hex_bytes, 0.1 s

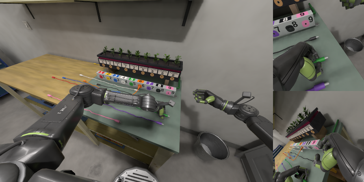R 338 395 382, -96 21 16, 17 1 99, 8, tips 17 30 106, 18 64 107, 6 44 74, -10 40 66, -22 39 60. L 174 507 319, 37 89 -25, -36 -11 -93, 2, tips 18 -34 106, 18 -58 107, 7 -44 68, -10 -40 61, -21 -40 55. Base. Camera 505, 0 68 74, 100 0 0

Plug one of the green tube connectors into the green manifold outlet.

800800800800800800E8C80080080080080080080080080080080080080080080084681277380A7FF7E5FFF80C7F580380B81A7F58008007F4800800800800800800800800800
